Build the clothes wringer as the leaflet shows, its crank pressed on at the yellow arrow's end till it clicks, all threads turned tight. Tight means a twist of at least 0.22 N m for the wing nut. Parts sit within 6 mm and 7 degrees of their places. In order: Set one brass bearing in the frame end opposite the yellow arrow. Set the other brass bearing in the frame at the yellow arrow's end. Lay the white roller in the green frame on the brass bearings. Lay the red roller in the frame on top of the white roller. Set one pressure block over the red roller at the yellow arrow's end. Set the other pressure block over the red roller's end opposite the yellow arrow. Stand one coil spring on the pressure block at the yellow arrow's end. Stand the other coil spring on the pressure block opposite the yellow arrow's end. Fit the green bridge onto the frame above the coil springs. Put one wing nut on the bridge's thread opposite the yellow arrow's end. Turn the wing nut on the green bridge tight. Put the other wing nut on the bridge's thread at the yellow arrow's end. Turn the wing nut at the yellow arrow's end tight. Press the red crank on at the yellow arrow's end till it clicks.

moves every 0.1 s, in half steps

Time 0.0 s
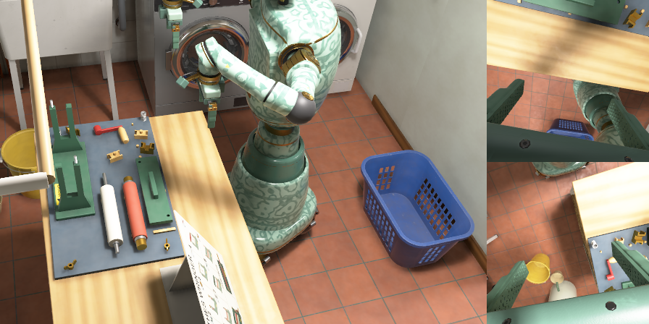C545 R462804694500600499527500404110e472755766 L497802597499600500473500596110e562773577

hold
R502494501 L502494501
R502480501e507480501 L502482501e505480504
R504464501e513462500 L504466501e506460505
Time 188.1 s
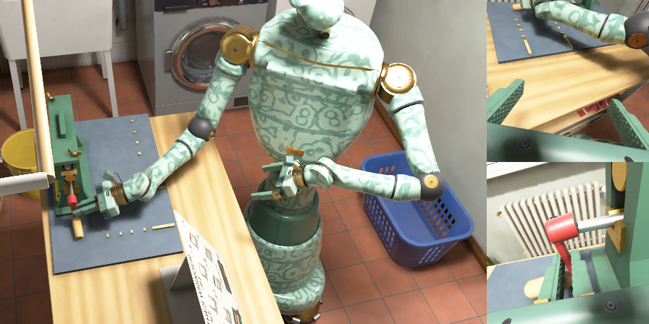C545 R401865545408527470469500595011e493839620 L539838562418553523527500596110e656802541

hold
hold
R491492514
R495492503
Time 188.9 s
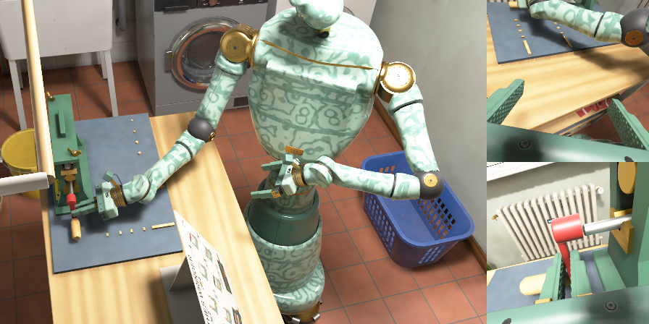C545 R401864544407526473472500596008e493838616 L539837563418553523527500596110e655802541

R502498498
hold
hold
hold
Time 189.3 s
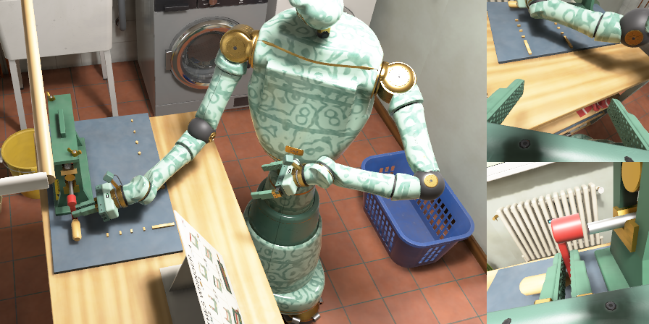C545 R401864543407526473472501596008e494838616 L539837563418553523527500596110e656803541

hold
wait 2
R505502505500500502500
R507504507501500504500
hold
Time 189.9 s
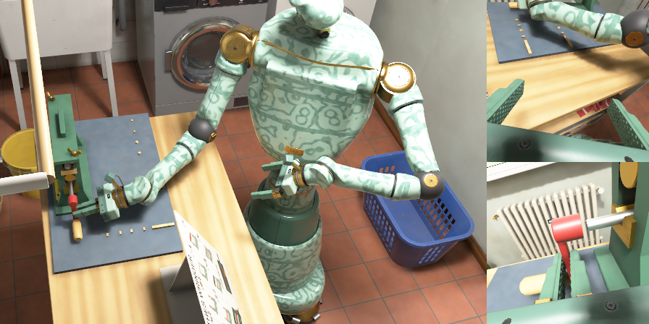C545 R402865543407526473472500596008e494838617 L539837563418553523527500596110e656803541

R502498502500500502500
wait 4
R500498502
hold
hold
R500498502
hold
hold
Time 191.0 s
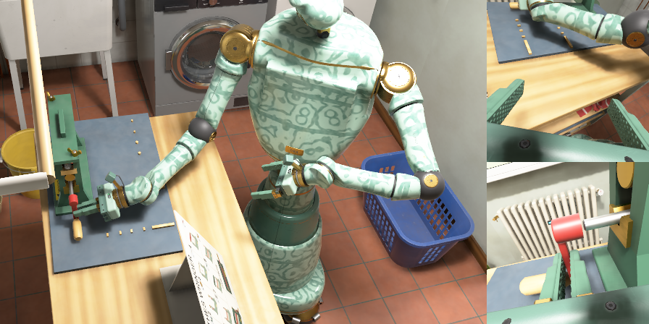C545 R402865544407525473472500596008e494838617 L539837563418553523527500596110e656803541

R499498504
R498498508
R498498510
R500498510
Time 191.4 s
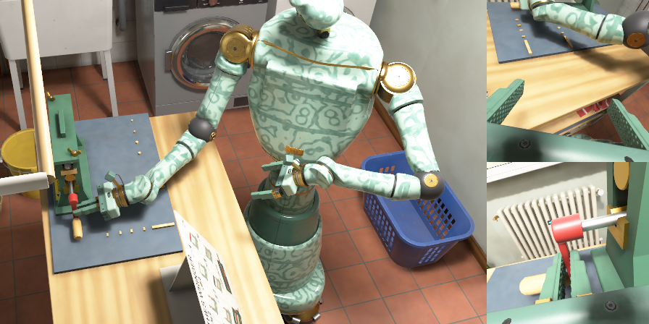C545 R402865545407525473472500596008e494838618 L539837563418553523527500596110e656803541

R497498514
R497498516
R497498516
hold
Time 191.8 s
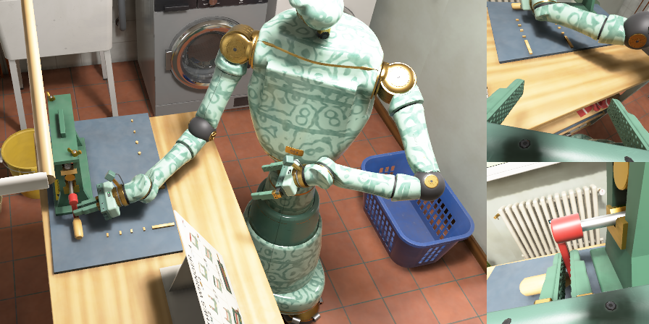C545 R402865545407525472470499595008e494839619 L539838562418553523527500596110e656803541

hold
R498498510
R498500508
R500500508
R502498509
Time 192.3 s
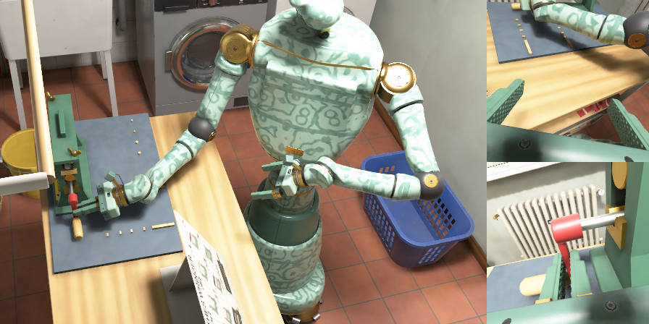C545 R401866545407525472471499596008e494839619 L539838563418553523527500596110e656802541

R502496509
R502494509
R500494508
R498492508
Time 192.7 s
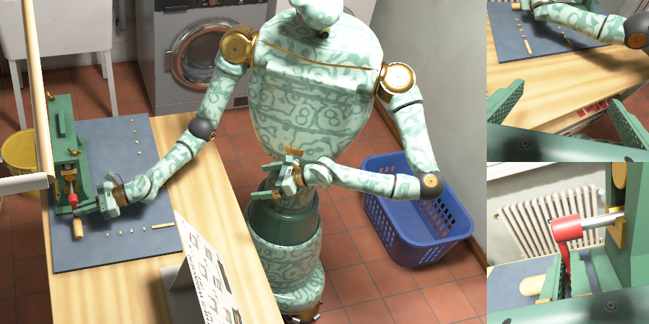C545 R401865545407525472471499596008e494839619 L539838563418553523527500596110e656803541

R496494507
hold
R496496507
R496498507
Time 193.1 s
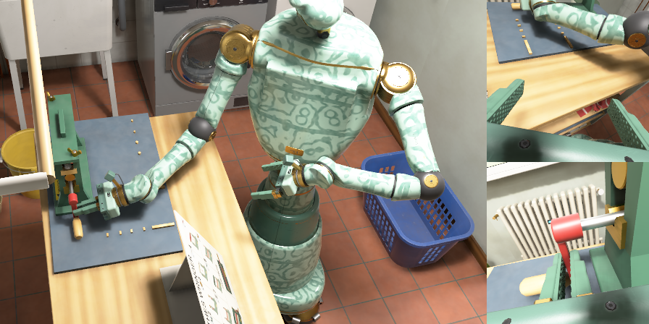C545 R401865545407525472471499596008e494839619 L539838563418553523527500596110e656803541

R498498508
R501498506
hold
R502496500
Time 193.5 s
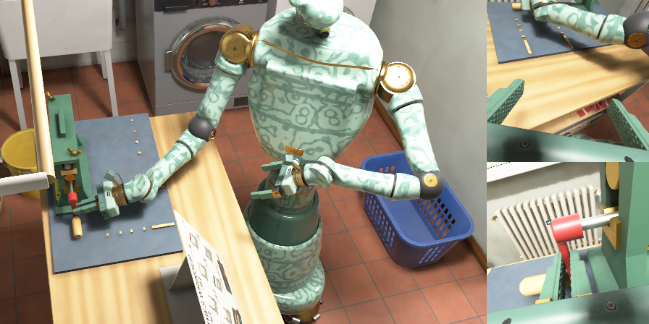C545 R401866546407525473472500596008e494839619 L539837563418553523527500596110e656803541

hold
hold
R500496510
R498496518
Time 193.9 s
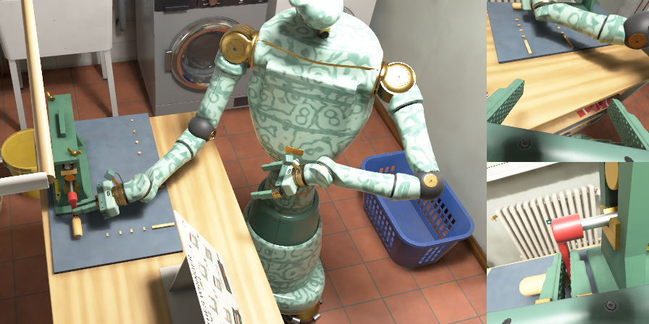C545 R401866547407525473472500596008e494839619 L539838563418553523527500596110e656803541

R496496522
R496496522
R498496518
R499496516e509504508
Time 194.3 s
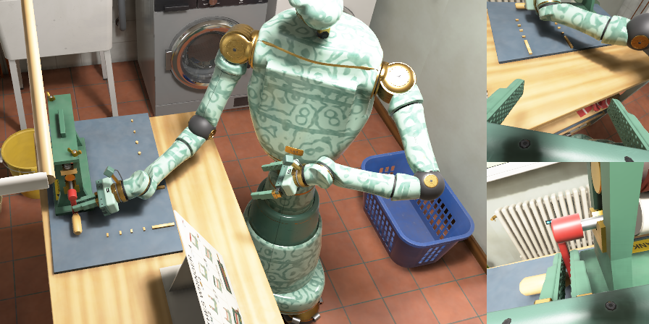C545 R400865549407525472471500596008e494840622 L539838563418553523527500596110e656803541

R496496522
R495496525
hold
hold
hold
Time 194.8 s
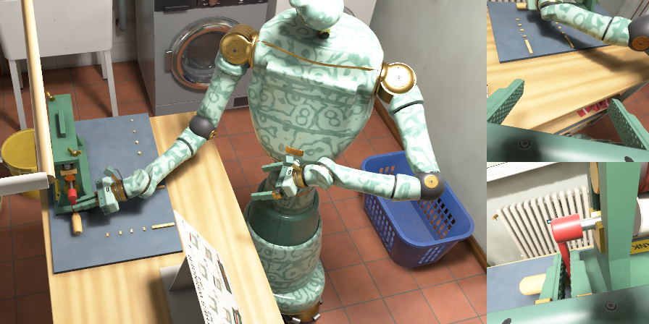C545 R400866550408525471470500595008e494840623 L539838562418553523527500596110e656802541

R500496512
R502494502
R506494493
R507496485
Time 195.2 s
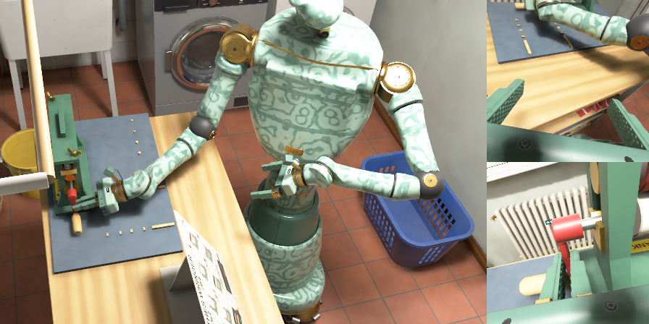C545 R400866550407525473472500596008e495840622 L539837563418553523527500596110e656802541

R507496487
R506496489
hold
hold
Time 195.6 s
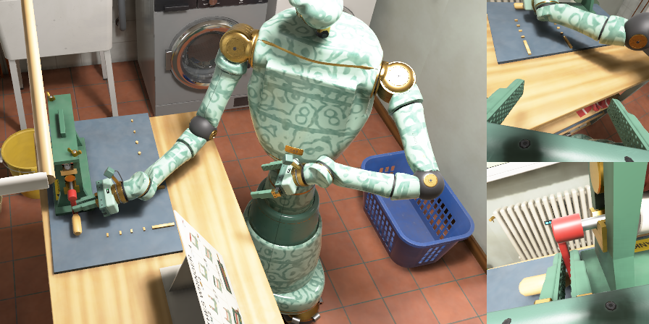C545 R400866549407525474473500596008e495839620 L539837563418553523527500596110e656802541

R504496499
R501496504500498502525
R501496506
hold
